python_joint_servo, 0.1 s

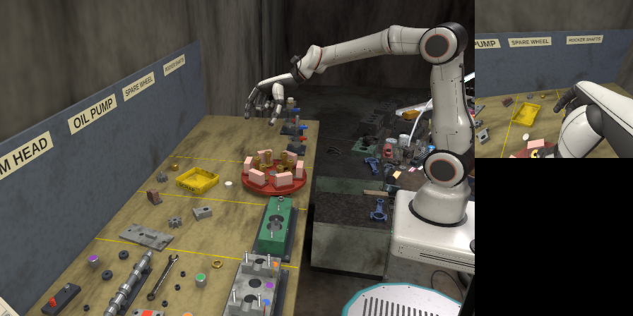R joints 21 8 101 36 49 -34, 693 -57 244, 17 55 -82, 96 -29 0, 58, tips 21 12 177, 21 121 178, 9 62 105, -14 57 94, -30 56 84. Torso joints 464. Camera 247 1145 737, 37 -81 -46, -92 -39 -4
arm.servo_j([0.370, 0.138, 1.754, 0.631, 0.852, -0.600])
arm.gripper.move(0.058)
arm.move_thumb(0.021, 0.012, 0.177)
arm.move_index(0.021, 0.121, 0.178)
arm.move_middle(0.009, 0.062, 0.105)
arm.move_ring(-0.014, 0.057, 0.094)
arm.move_little(-0.030, 0.056, 0.084)
torso.move(0.464)

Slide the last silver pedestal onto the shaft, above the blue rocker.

arm.servo_j([0.242, 0.109, 1.798, 0.601, 0.682, -0.364])
